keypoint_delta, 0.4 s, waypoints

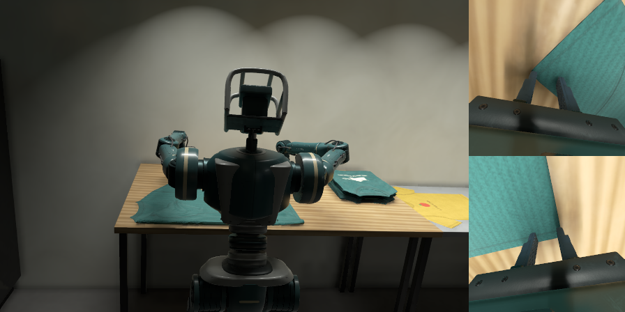R 268 664 1793, 0 100 0, -10 0 99, 35. L -241 666 1859, 0 100 1, 11 1 -99, 36. Base. Camera 695, 2 28 96, 100 -7 0

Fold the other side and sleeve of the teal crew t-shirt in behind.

R503515500499499500500499500 L500514500500500500500500500
